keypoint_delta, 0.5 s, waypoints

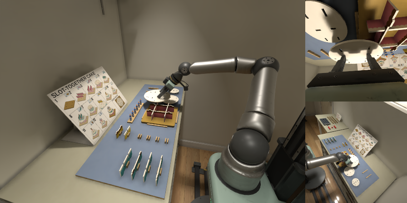R 38 416 815, -62 77 17, -26 0 -97, 64. Base. Camera 518, -2 50 86, 100 3 0

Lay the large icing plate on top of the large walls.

R516500394496500492501498505 B500501500
